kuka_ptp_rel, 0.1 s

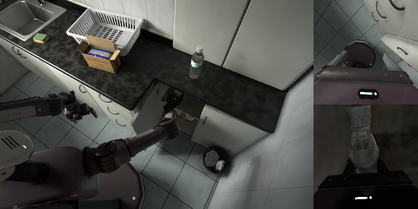R joints 53 72 -108 65 24 -31 115, 540 -695 553, 74 -58 -34, -62 -78 0, 58. L joints 152 -6 -126 108 -27 46 -149, 369 -70 798, 0 0 -100, 0 -100 0, 110. Torso joints 461. Camera -121 -430 1665, 48 -6 -88, -23 -97 -6

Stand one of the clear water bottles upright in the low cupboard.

R: PTP_REL {A1 -0.23, A2 -0.24, A3 -0.02, A4 -0.29, A5 0.15, A6 0.00, A7 0.14}
R: GRIP(45.8)
